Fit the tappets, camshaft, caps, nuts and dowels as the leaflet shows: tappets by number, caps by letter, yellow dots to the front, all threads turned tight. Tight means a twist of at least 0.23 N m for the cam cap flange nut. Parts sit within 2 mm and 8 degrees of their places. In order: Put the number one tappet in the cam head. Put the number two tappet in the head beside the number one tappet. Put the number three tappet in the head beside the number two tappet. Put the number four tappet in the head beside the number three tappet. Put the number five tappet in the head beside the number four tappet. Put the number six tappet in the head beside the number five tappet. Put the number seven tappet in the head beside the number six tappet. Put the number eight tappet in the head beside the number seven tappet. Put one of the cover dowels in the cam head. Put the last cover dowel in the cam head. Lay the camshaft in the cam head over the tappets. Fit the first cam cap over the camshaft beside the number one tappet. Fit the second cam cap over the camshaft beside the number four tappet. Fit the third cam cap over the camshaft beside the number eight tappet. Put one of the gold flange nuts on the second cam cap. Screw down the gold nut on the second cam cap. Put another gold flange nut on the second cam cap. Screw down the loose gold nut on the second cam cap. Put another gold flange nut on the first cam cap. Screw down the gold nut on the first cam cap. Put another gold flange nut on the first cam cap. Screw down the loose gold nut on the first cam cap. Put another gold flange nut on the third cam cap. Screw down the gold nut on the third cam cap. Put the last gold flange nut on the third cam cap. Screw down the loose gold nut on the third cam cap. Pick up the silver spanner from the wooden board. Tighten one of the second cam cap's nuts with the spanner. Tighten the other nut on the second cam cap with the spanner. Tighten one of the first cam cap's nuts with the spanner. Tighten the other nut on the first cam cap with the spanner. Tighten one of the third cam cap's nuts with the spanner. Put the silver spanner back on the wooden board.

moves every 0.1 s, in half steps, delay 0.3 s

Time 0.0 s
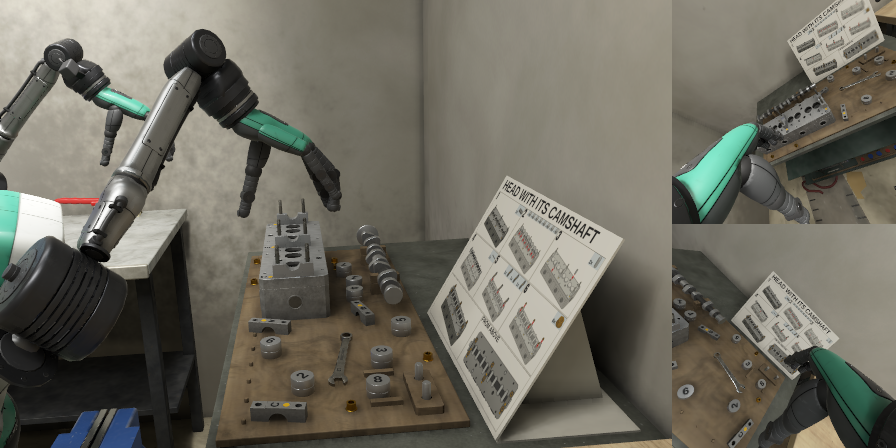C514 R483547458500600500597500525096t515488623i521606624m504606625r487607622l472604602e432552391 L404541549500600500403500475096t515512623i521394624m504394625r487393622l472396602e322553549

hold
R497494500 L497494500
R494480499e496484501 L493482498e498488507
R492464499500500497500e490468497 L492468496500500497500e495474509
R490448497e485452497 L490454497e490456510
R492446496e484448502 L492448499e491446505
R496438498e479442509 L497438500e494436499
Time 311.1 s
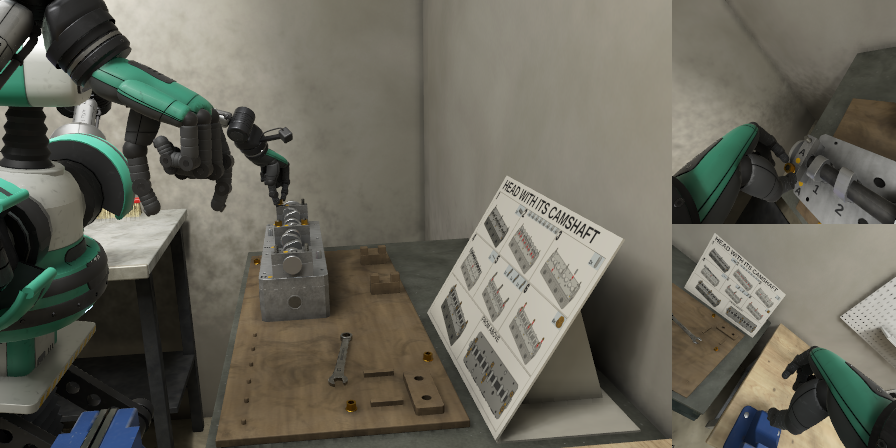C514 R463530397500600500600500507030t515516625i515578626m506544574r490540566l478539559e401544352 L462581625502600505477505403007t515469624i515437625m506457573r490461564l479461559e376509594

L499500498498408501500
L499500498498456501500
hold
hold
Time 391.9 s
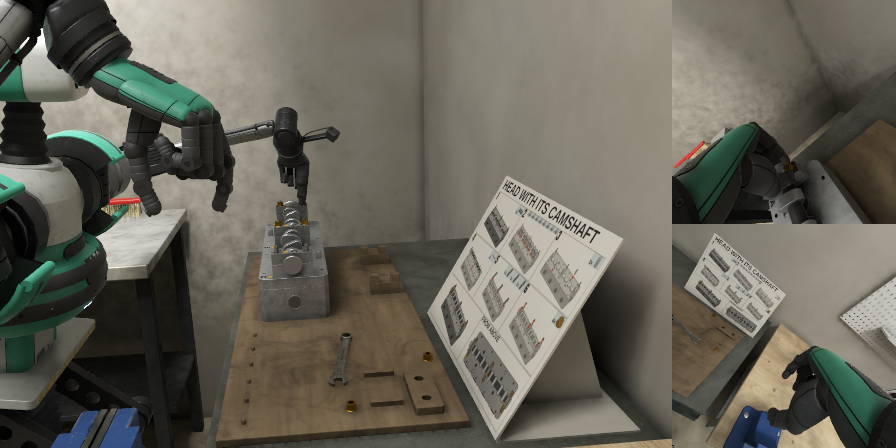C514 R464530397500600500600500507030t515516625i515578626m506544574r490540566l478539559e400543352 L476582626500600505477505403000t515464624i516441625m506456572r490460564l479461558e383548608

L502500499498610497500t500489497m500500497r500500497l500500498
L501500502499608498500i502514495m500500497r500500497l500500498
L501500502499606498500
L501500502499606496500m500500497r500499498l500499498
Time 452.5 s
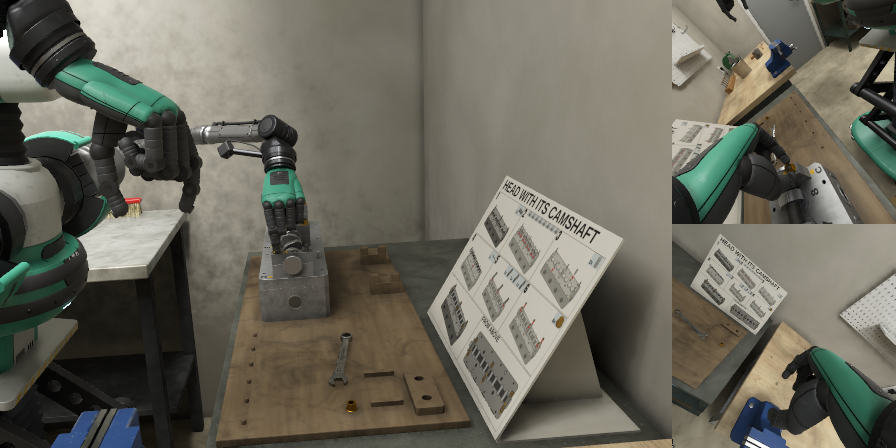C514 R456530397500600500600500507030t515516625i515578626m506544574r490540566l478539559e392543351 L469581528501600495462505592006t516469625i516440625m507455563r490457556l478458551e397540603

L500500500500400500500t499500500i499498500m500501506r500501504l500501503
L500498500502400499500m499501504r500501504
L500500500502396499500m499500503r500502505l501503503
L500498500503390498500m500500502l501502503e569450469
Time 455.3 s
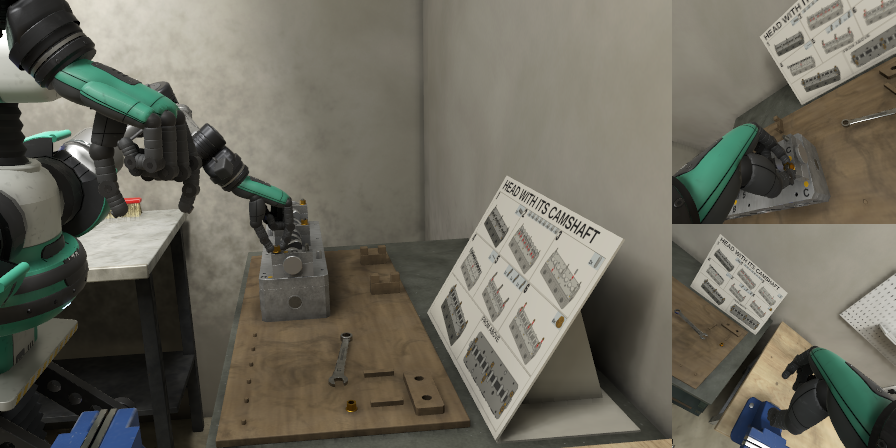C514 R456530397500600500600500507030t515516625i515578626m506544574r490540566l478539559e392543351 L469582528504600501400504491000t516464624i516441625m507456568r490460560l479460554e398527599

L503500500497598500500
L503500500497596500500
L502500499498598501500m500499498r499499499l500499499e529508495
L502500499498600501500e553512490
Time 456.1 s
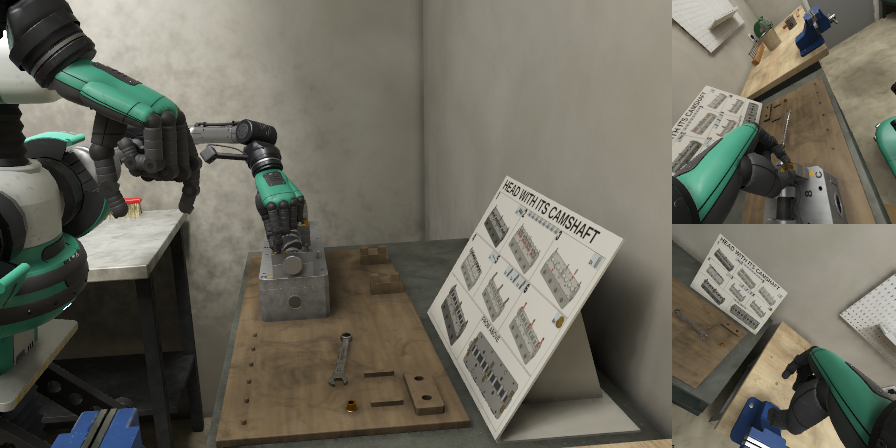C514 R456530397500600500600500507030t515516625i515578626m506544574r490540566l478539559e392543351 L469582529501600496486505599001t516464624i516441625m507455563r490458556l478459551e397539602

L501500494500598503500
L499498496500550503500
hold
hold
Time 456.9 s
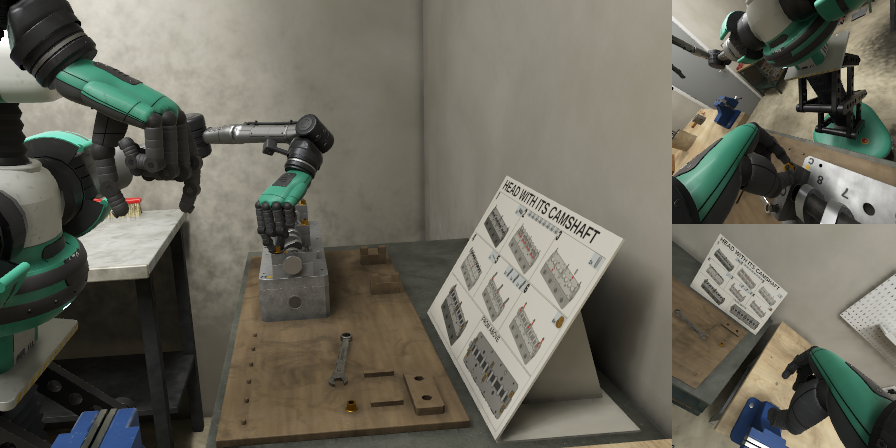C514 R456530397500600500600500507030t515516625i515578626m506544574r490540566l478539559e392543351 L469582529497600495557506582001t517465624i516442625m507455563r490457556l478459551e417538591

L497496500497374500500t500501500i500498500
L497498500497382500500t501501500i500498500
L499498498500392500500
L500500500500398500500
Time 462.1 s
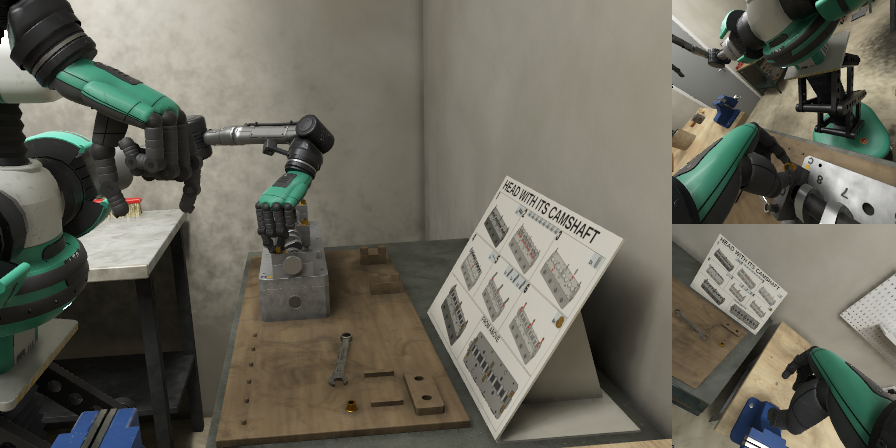C514 R456531396500600500600500507030t515516625i515578626m506544574r490540566l478539559e392543351 L470582529498600496540505592002t516465625i516441625m506455563r490458556l478459551e416538593

L497498500497382500500t501501499i500498499
L499498498497392500500t501501500
L499500498500398500500i500499500
L502500499500400500500t500501500m500500501
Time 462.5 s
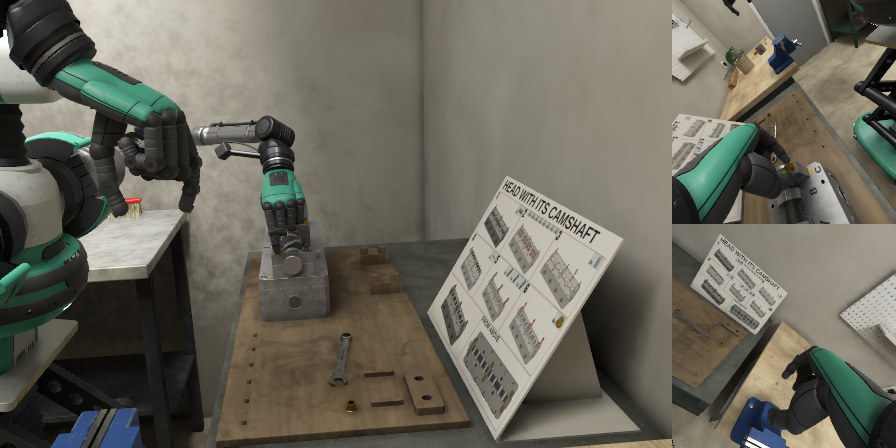C514 R456530397500600500600500507030t515516625i515578626m506544574r490540566l478539559e392542351 L469582529502600496467505594005t516467625i516439625m506455563r490457556l478459551e396540603

L500498500500400500500t499501500i499500501m500500502r500502503l500501504
L500498500502398499500i499500500m500501507r500502506l500501503e517474492
L500498500502396499500t499501500
L502500499502390499500m500500503l501502503
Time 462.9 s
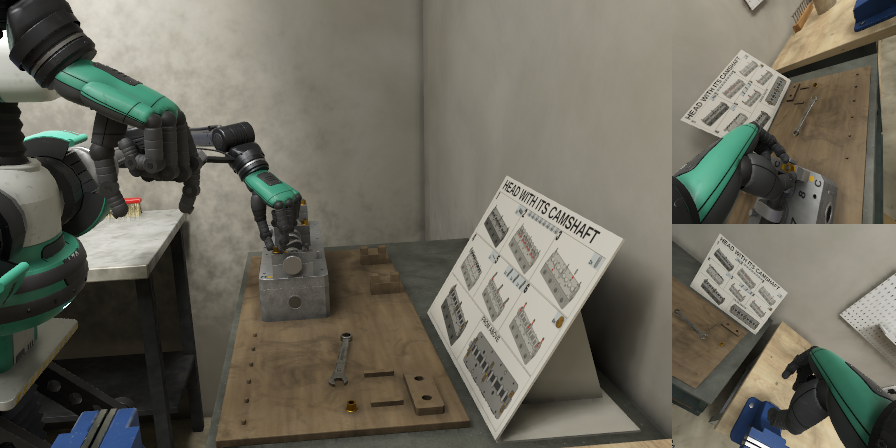C514 R456530397500600500600500507030t515516625i515578626m506544574r490540566l478539559e392543351 L469582528503600497414505551007t516468625i516438625m506455564r490458557l478459552e389541605

L502500499503380500500m500501504r500500502
L502500499503374500500r500500502l501501503e620428422
L502498499503372500500m500501503r500500502
L502498499504372502500m500500502r500500502l500500502e603434395
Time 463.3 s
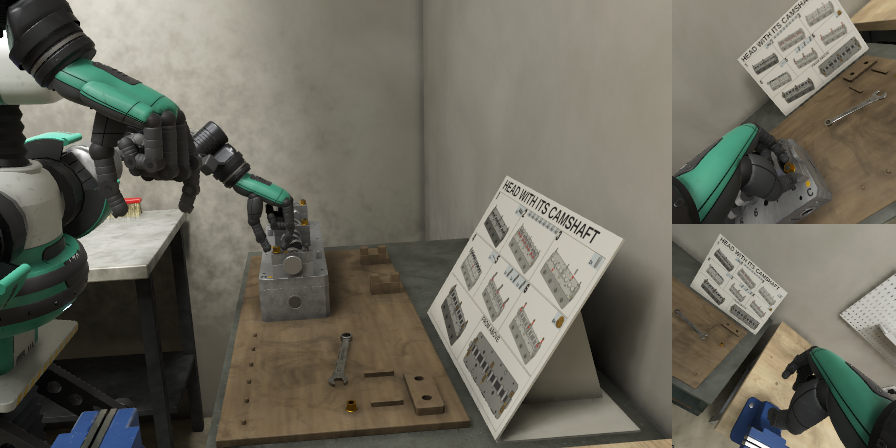C514 R456530397500600500600500507030t515516625i515578626m506544574r490540566l478539559e393543351 L469582528504600499403504478007t515469625i515438625m507456570r490460562l479461556e402532599

L499500498504372502500i500499500r500500502e576412380
L500496500506398501500m500499501e541414397
L498494501504444502500r500500501
L498498501502482503500
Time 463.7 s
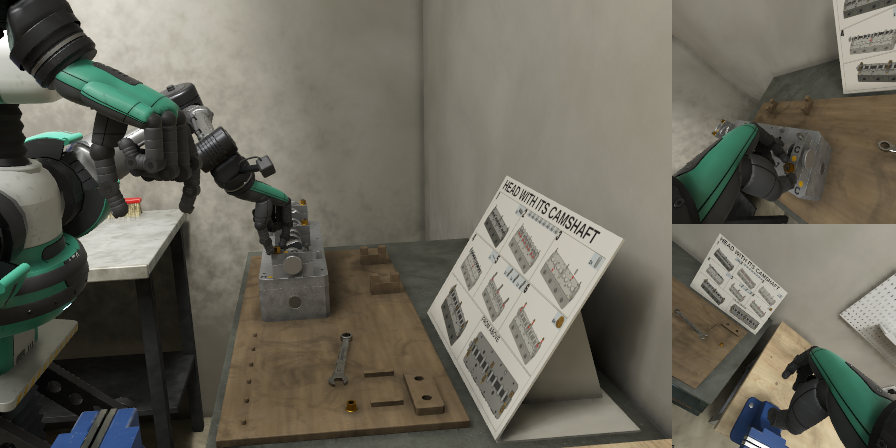C514 R456530397500600500600500507030t515516625i515578626m506544574r490540566l478539559e392543351 L469582528502600502456503410007t515469625i515437625m507457573r490460565l479461559e421518579

hold
hold
L500500500500500500500t500494500i500504500
L500500500
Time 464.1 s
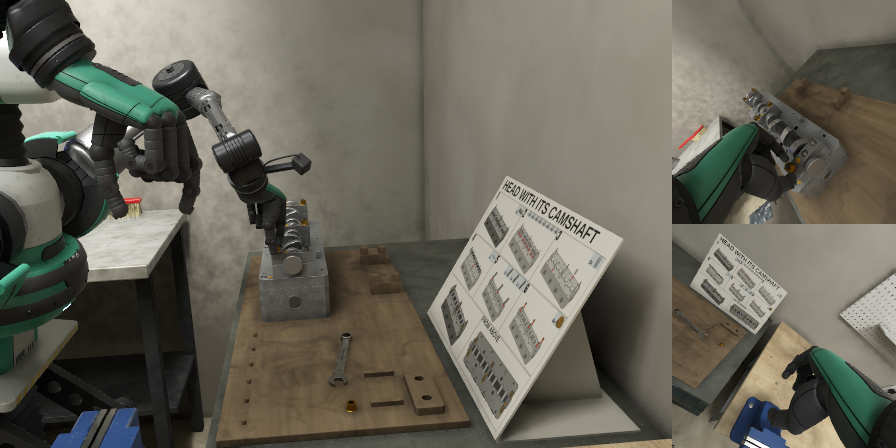C514 R456530397500600500600500507030t515516625i515578626m506544574r490540566l478539559e392543351 L469582529501600505479505402008t515469625i516437625m507456574r490460566l479461559e423512572

L498502501t500494500i500504500
L498502501500508500500t500500499i501504500
L500502503500550500500t500496498i500503499e474498528
L500502503500594500500t501490497i501507498m500500498r500500498l500499499
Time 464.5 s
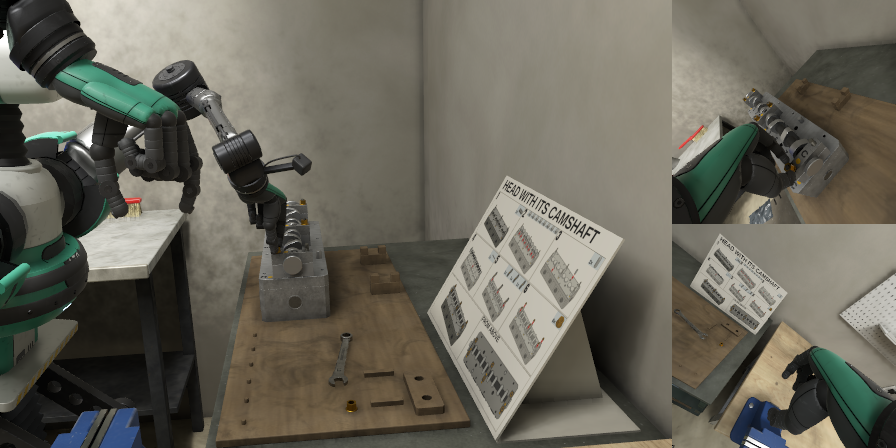C514 R456530396500600500600500507030t515516625i515578626m506544574r490540566l478539559e392543351 L469582528501600505479505402002t515466625i516440625m507456574r490460566l479461559e423512572

L498500501500620500500t501485496i502511496m500500497r500500497l501500497e422524591
L498500501500626500500m500500497r500500497l501499497
L500500503500626500500i502511496m500500497r500500497e396572604
L500500503500624500500m500500497r500500497l501499498
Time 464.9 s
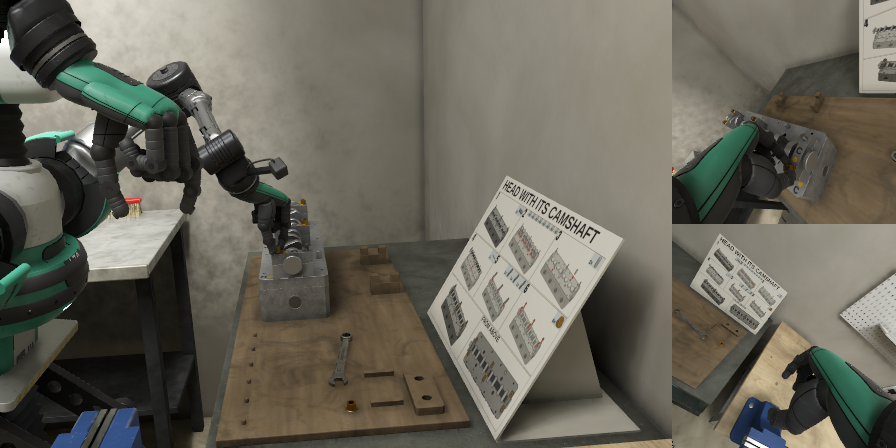C514 R456530396500600500600500507030t515516625i515578626m506544574r490540566l478539559e392543351 L469582528503600503432504427001t516465624i516441625m507456572r490460564l479461558e414514583

L501500502499616498500m500500497r500500497l500500498e403582568
L501500502499608498500m500500497r500500497l500500498
L501498502497602500500
L503500500497598500500m500500497r500499497l500499498
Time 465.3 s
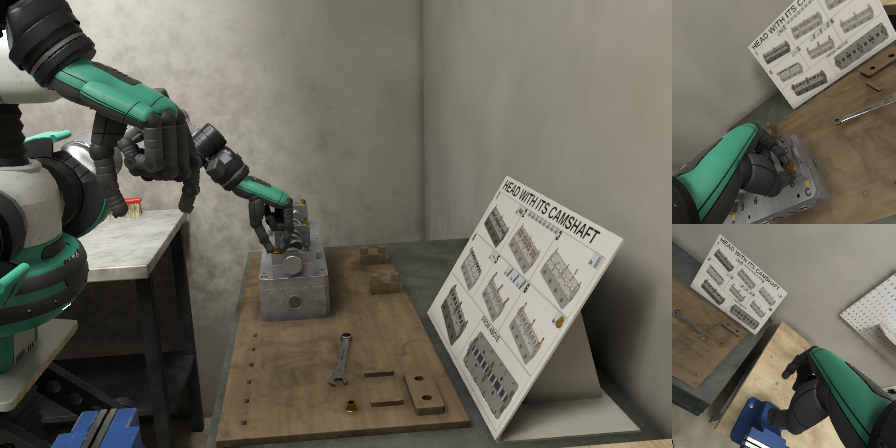C514 R456530397500600500600500507030t515516625i515578626m506544574r490540566l478539559e392543351 L469582528504600501400504503000t516464624i516441625m507456568r490460561l479460555e395529601

L503498500497596500500
L503498500497596500500m500500497l500499498e520520500
L503500500497600500500e542524495
L502500499497604500500m500499498r500499499l500499499
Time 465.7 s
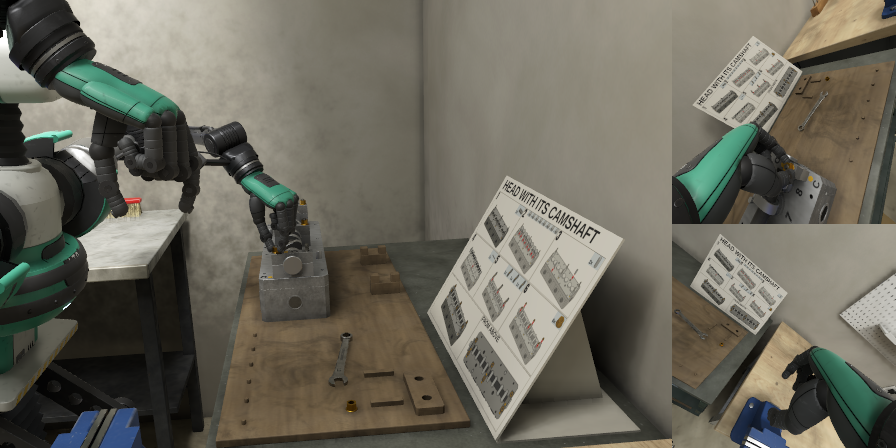C514 R456530397500600500600500507030t515516625i515578626m506544574r490540566l478539559e392543351 L469582529503600498425504566000t516464624i516441625m507456565r490459557l478459552e389537604

L503498498498614501500
L503498498498624501500
L502498496497628502500r499499499
L501498494497614502500
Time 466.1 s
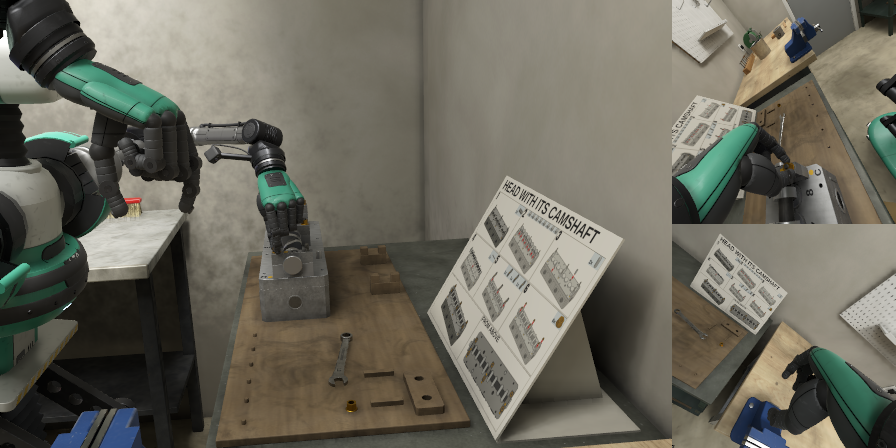C514 R456530397500600500600500507030t515516625i515578626m506544574r490540566l478539559e392543351 L469582529501600496487504599001t516464624i516441625m507455562r490458556l478458551e400539601

L499498496500570503500
hold
L498498497
hold
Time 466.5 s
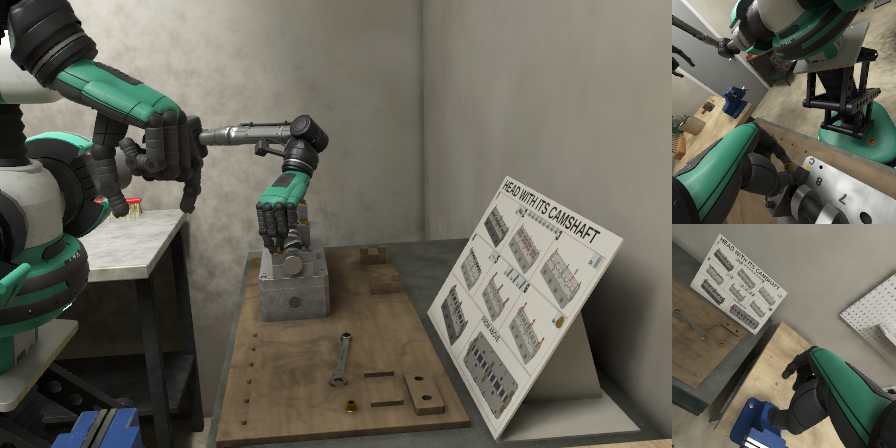C514 R456530397500600500600500507030t515516625i515578626m506544574r490540566l478539559e392543351 L469582529498600495557505582001t517464625i516441625m507455562r490457556l478458551e417539592

L499498496500486500500t500491497i501507497e488492507
L500496497500442500500t500498499i500502499
L499494498500398500500t500501500i500499500
L496496501498376501500t500501500i500498501
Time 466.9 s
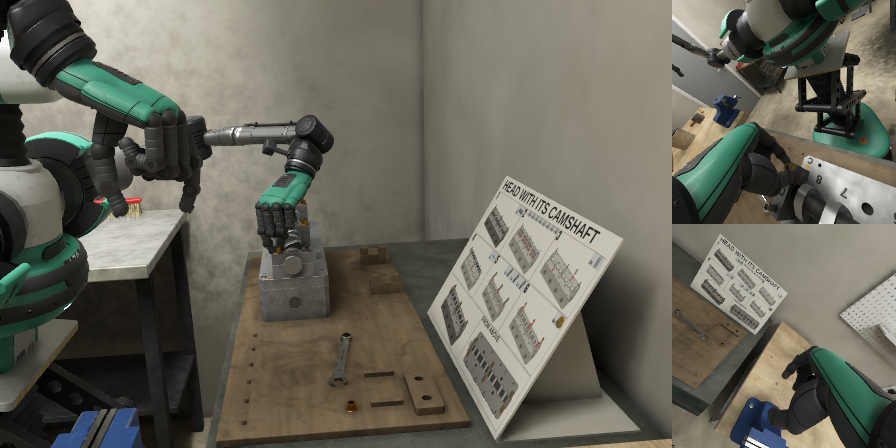C514 R456530397500600500600500507030t515516625i515578626m506544574r490540566l478539559e392543351 L469582529498600496556505583001t516464625i516441625m507455562r489457556l478458551e417539592

Re500502500 L496496501497376500500t501501500i500497500e397508547
L499498498499384498500t501501500i500497500
L500498497499392498500
L499498498499398498500t500502499m500501503r500501502l500501502
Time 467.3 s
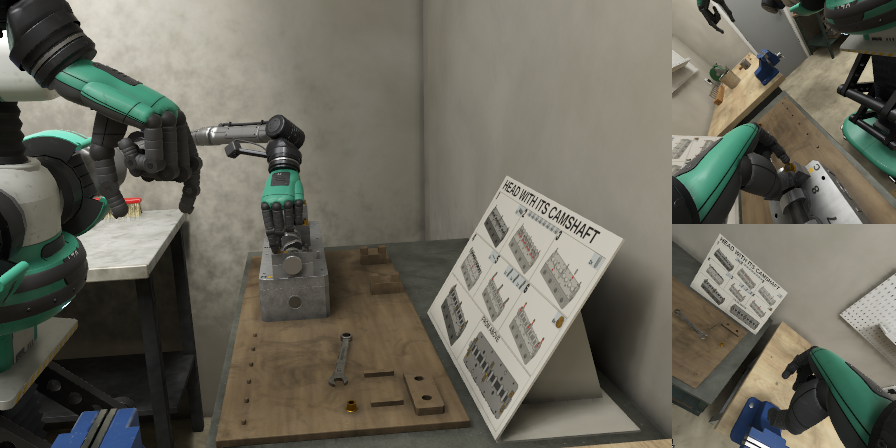C514 R456530397500600500600500507030t515516625i515578626m506544574r490540566l478539559e391542351 L469582529501600496483504598005t516467625i516439625m507455562r489457556l478458551e399540602

L500498500499400498500t499502499i499501500m500501505r500500503l500502504
L500498500500400500500t499501500m500501506r500501504
L500498500502398499500m500500502l501500503e524478492
L500498500502394499500m500502504r501503504l501500503
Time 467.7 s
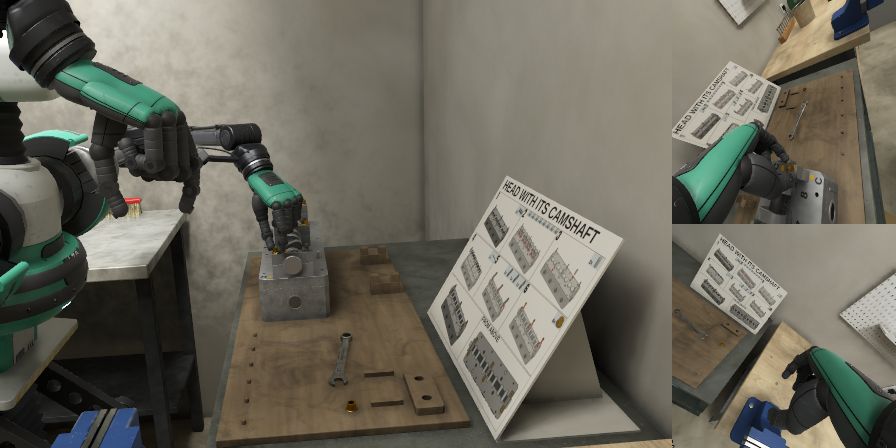C514 R456530396500600500600500507030t515516625i515578626m506544574r490540566l478539559e392542351 L469582528504600496422505562008t516469624i516437625m507456565r490458558l478459553e389541605

L502498499502386499500i500499500m499502504r501502504e582442462
L502498499502378499500
L503498500503374500500m500500502r500500502l500500502
L502498499503372500500m500499502e616436405
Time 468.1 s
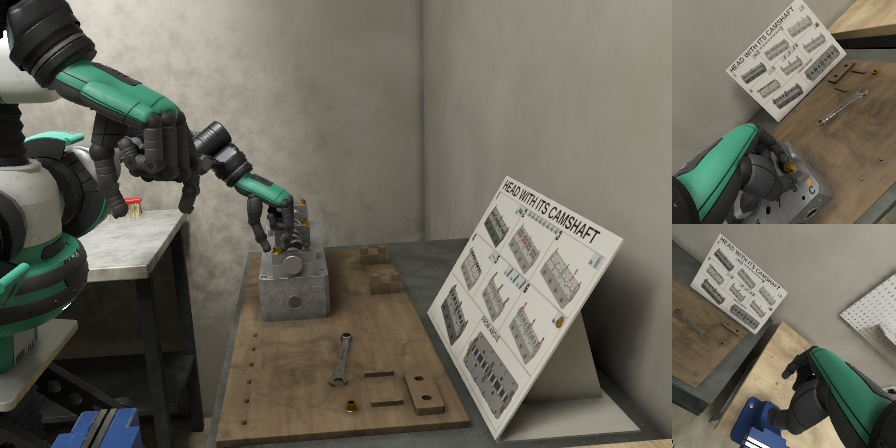C514 R456530397500600500600500507030t515516625i515578626m506544574r490540566l478539559e392543351 L469582528504600499400504494007t515469625i515437625m507458570r490461563l478460557e398535601

L500498497504372502500i500501500r500500502e594414386
L499496498504374502500i500501500r500499502l501501501e563394375
L500496500506406501500m500499501e534418403
L501494502504452499500m500499501
